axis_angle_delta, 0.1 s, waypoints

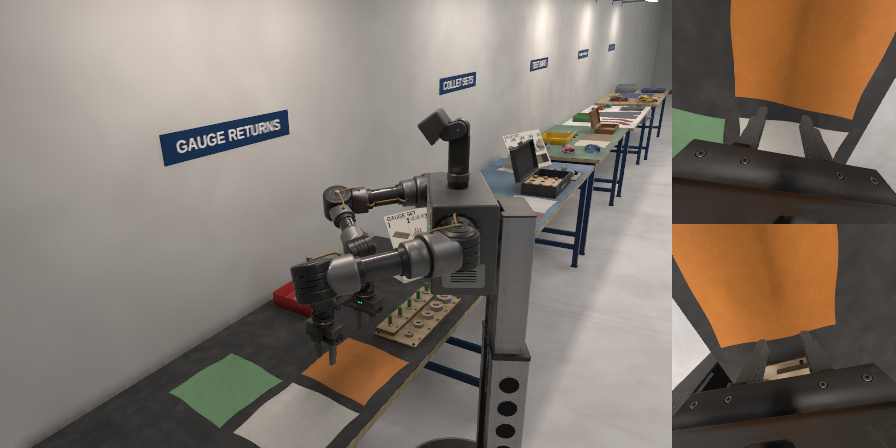R 336 26 94, 0 -1 -100, 85 -52 1, 46. L 444 197 94, 1 0 -100, -84 55 -1, 46. Base. Camera 195 1438 985, 15 -93 -34, -99 -14 -5

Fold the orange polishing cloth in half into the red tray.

right position: -1.0 0.5 -1.5; rotation: 0.09 0.04 0.99 0.6; gripper: 4.6
left position: -0.9 0.5 -1.5; rotation: 0.47 -0.07 -0.88 1.0
base: 0.0 0.0 0.1
